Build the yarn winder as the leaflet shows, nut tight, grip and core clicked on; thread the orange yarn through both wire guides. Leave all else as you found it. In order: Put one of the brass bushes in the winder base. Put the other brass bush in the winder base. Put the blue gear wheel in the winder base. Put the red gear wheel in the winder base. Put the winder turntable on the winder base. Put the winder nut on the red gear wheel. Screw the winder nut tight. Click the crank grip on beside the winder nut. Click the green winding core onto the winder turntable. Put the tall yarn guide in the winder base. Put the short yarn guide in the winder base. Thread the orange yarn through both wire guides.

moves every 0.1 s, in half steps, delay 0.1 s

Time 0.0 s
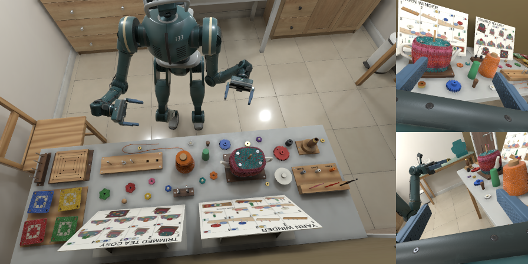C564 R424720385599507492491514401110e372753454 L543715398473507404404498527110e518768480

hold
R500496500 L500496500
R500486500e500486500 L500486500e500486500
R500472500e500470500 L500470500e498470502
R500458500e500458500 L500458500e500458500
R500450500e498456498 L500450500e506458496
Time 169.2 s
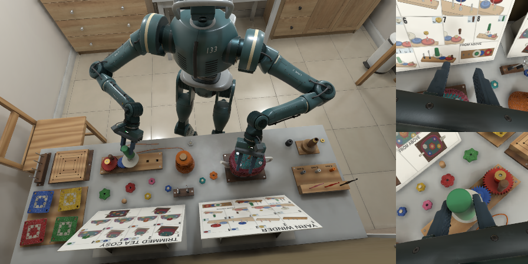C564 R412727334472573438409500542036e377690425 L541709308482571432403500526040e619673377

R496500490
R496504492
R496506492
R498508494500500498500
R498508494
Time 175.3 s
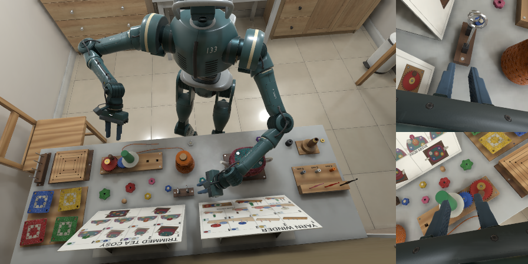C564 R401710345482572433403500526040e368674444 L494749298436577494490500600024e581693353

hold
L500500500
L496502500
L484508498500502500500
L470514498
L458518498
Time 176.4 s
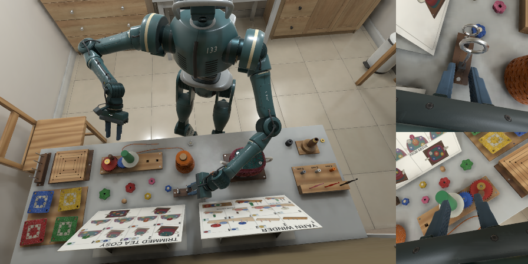C564 R401710345482572433403500526040e368674444 L482755297436577495492500600024e568696351

L486506500
hold
hold
L500500500500500500476
hold
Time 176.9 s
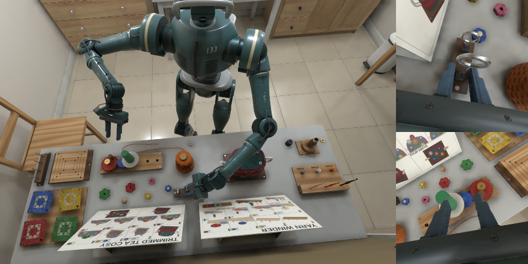C564 R401710345482572433403500526040e368674444 L479756297436577495492500600024e566697351

L500500500
hold
L500498502
L500488502
L500478502
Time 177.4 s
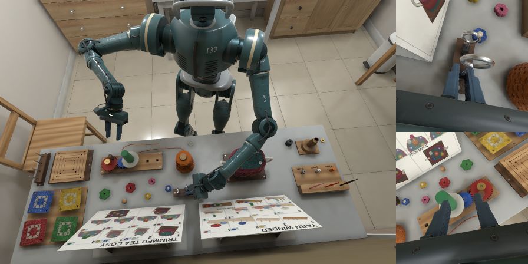C564 R401710345482572433403500526040e368674444 L479756296436577494492500600011e567696351

L500470500
L500466500
L500456500
L500452500
L500468500
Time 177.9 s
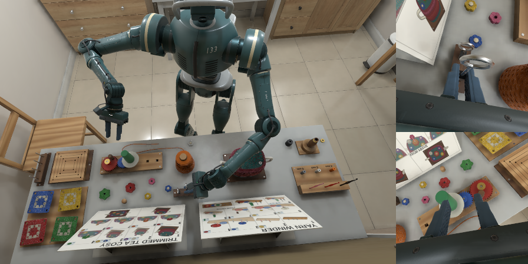C564 R401710345482572433403500526040e368673444 L479746296436577495492500600011e570692349

L500490500
hold
hold
L498484514500506500500
L498466528500510500500
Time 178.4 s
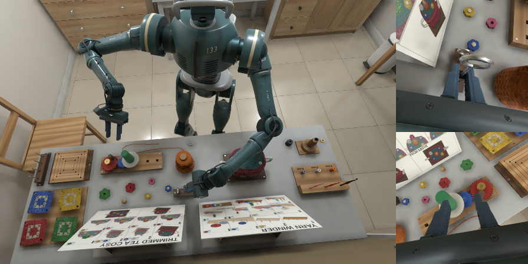C564 R401710345482572433403500526040e368674444 L479743297436577495493500600011e570691349

L498448538500514500500
L496442546500518500500
L496446544500518500500
L498460534500514500500
L500478518502508500500
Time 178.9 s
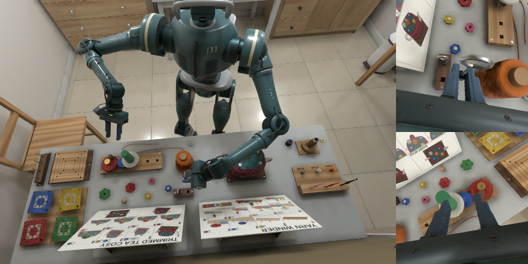C564 R401710345482572433403500526040e368673444 L478730308436577504507501600011e576686348

hold
hold
hold
hold
B500498501
B500495503
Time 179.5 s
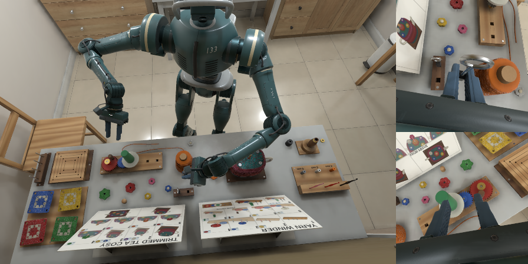C564 R401710345482572433403500526040e368673444 L478728309436577506509500600011e576686348

B499492505
B499488506
B499484508
B499481510
L498500500 B498479512
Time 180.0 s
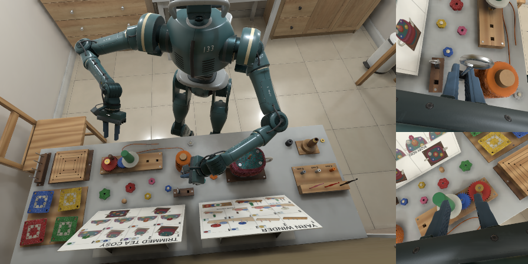C564 R398710345484572433403500524040e361674443 L476728310436577504507500600011e571686353

B498476513
B498473515
B498470516
B498468517
B498466518
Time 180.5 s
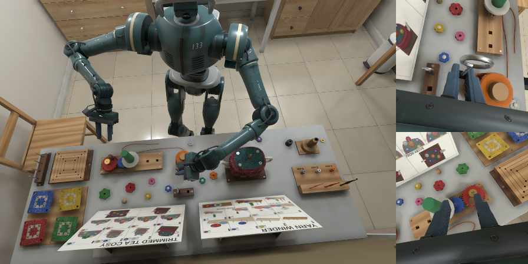C564 R389710344487572432402500519040e347674440 L469728314436577501501500600011e562686361

B498465519
B498463520
B498463520
B498462521
B498462521
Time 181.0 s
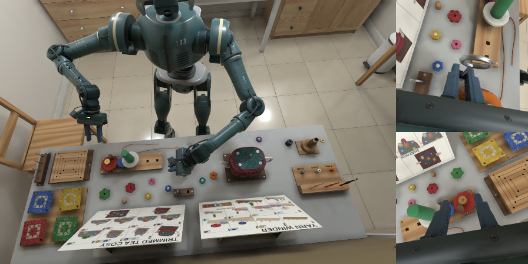C564 R378710341492572431401500511040e329674434 L460728317436577496494500600011e549686372

B497461521
B497461521
B498462521
B498463520
B498465519
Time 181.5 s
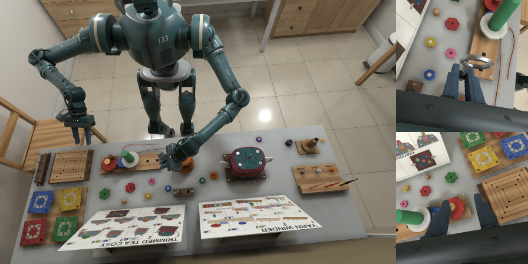C564 R367710338498572431400500503040e310674426 L450728321437577491485500599011e534686382

B498466519
B498468518
B498469517
B498472515
B498475514
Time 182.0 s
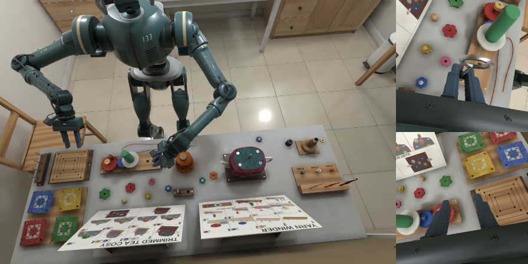C564 R357710334503572431400500496040e295674419 L442728323437577487479500598011e522686390

B499478512
B499480510
B499483509
B499487507
B499490506
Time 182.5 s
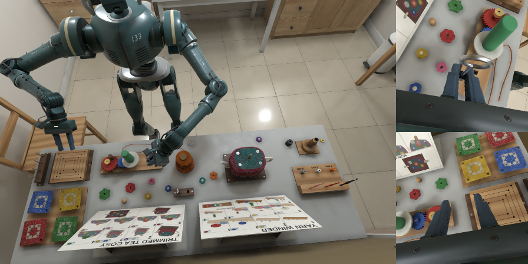C564 R351710332506572431400500492040e287674414 L436728324438577484475500597011e514686394

B499494504
hold
hold
hold
hold
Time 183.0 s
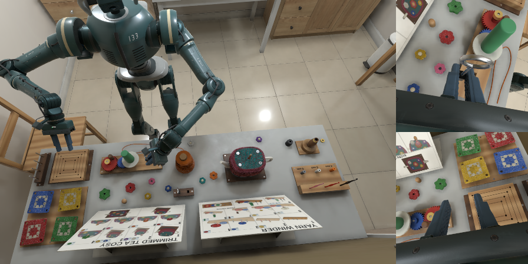C564 R351710331506572431400500491040e286673413 L435728324438577483474500597011e513686395

hold
L496520512500506500500
L492544526500510500500
L486566538500514500500
L486574542500518498500
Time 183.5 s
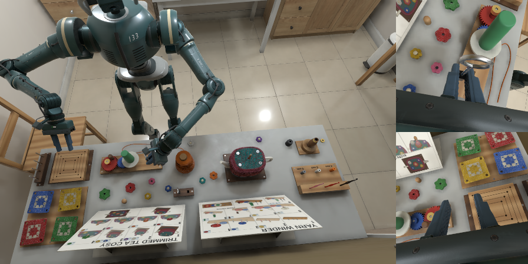C564 R351710331506572431400500491040e285673413 L434734328437577487479500598011e513690396

L486568540500518498500
L490552530500514498500
L494528516
L498508506500502500500
hold
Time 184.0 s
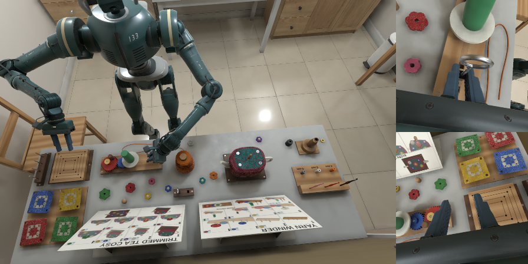C564 R350710331506572431400500491040e285673413 L431748335437577494491500600011e511695398

hold
hold
L496502500
L492502498
L488502500
L488502500500502500500
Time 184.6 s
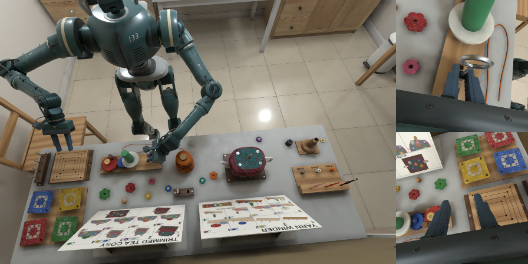C564 R350710331506572431400500491040e285673413 L430748335437577494491500600011e510695398

L488502500
L490502498
L490504498
L492506500500500502500
L492508500
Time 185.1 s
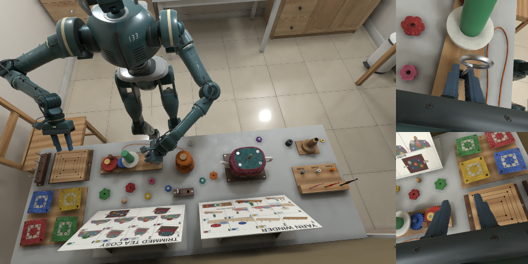C564 R350710331506572431400500491040e285673413 L427749335437577495492500600011e508696397

L492508500
L492508500500500498500
L496508500496500494500
L500506500492500492500
L502508500
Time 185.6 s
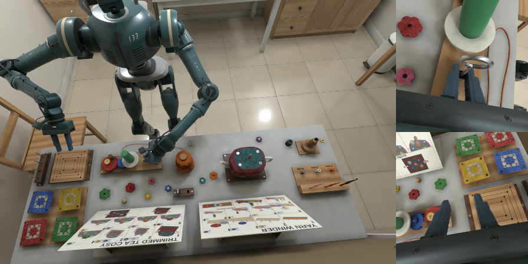C564 R350710331506572431400500491040e285673413 L425751335438578493492502600011e507696396

L500508500500500498500
L496506502
L496504504502500502500
L498504502506500508500
L502504498506500508500
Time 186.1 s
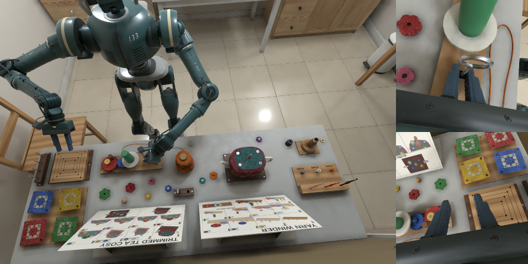C564 R350710331506572431400500491040e285673413 L425752336438579493492502600011e507697396

L504506498504500504500
L504508498
L502510498
L502514500
L502518500
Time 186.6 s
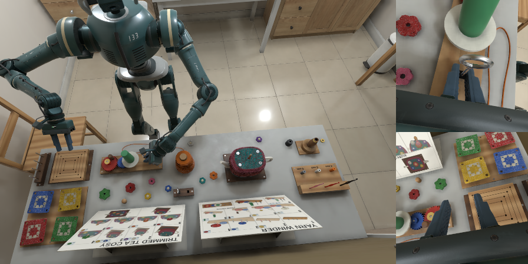C564 R350710332506572431400500491040e285673413 L425752335436576495492500600011e506697397

L502524500
L502528500
L502502498
hold
hold
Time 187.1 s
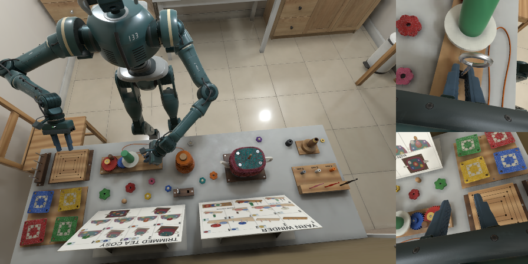C564 R350710331506572431400500491040e285674413 L426752335436577495492499600011e507697396

hold
hold
hold
L508492502500502500500
L516482504
L524476502
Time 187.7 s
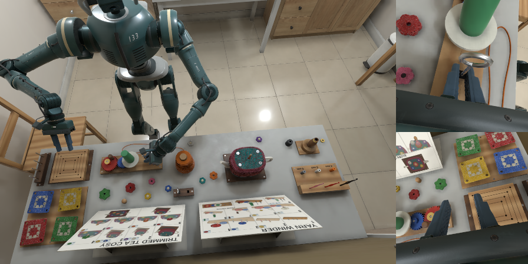C564 R350710331506572431400500491040e285674413 L427751336436577495493500600011e508696397

L528482502502500500500
L518490502
hold
L500500500
hold
L500500500
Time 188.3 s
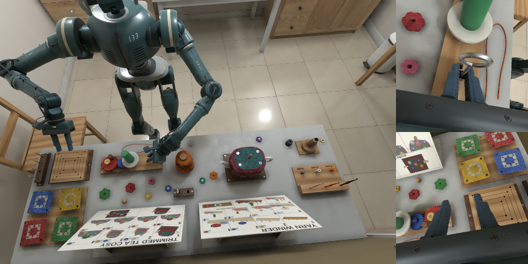C564 R350710331506572431400500491040e285673413 L431748336436577496493499600011e511695398

L496500500
L490502500
L488502498498500500500
L488502498
L490502500
L490502500
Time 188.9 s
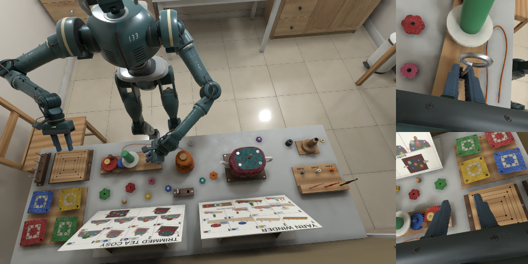C564 R350710331506572431400500491040e285673413 L428748336436577495493500600011e509695397

L490502498
L490504498
L490506500
L492508500
L492508500
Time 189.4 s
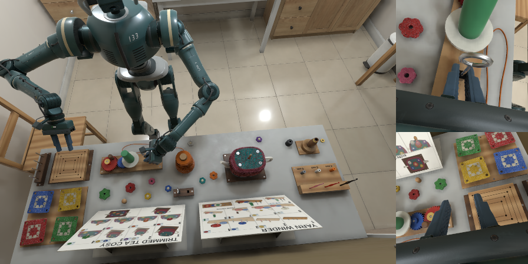C564 R350710331506572431400500491040e285673413 L426749336436577496493500600011e507696396

L494508500502500502500
L498506498506500506500
L500506498506500508500
L500508500
L502506500
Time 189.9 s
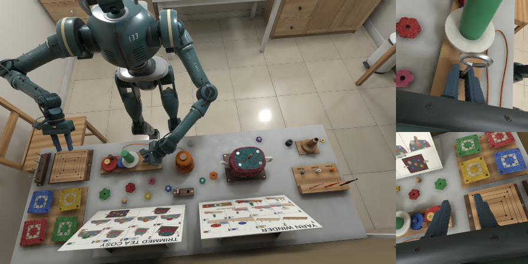C564 R351710331506572431400500491040e285674413 L425752335433574498493496600011e505698396

L504504498
L504504498498498496500
L500504500494498492500
L500504502494500492500
L500504502
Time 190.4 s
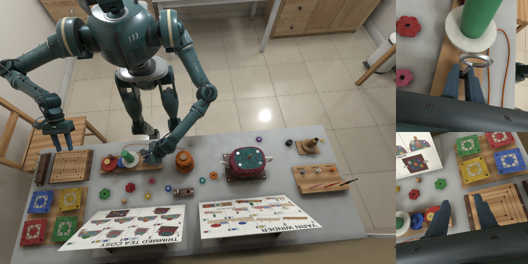C564 R350710331506572431400500491040e285673413 L425752335436576495492499600011e506697396

L500506502500500498500
L502508502
L502510500
L502512500
L502512500
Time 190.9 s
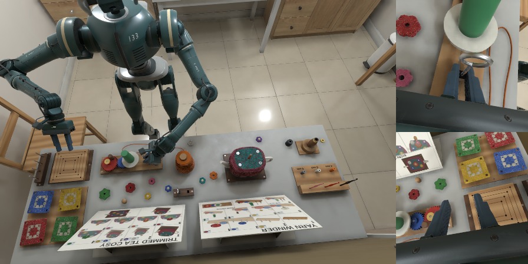C564 R350710331506572431400500491040e285674413 L425754335436577495492500600011e505698396

L502512500
L504512500
hold
hold
L502502500
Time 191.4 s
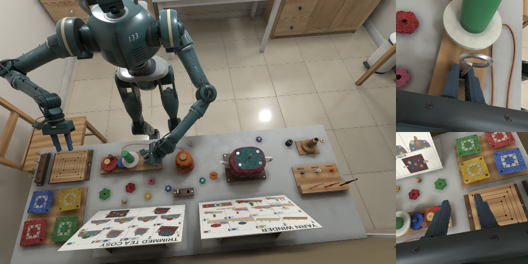C564 R350710331506572431400500491040e285673413 L425756335436577495492500600011e505699397

hold
L502500500500500500513
hold
L500500500
hold
L500496500
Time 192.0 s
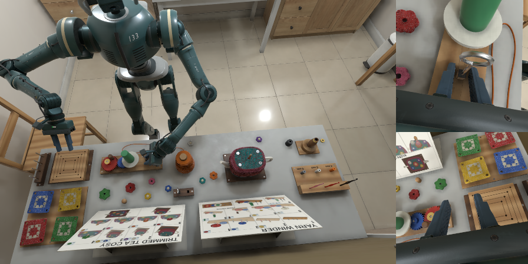C564 R351710331506572431400500491040e285674413 L425756335436577495492500600024e505699397

L514482500
L530464500
L538452500
L538450496500498500500
L528462490500488500500
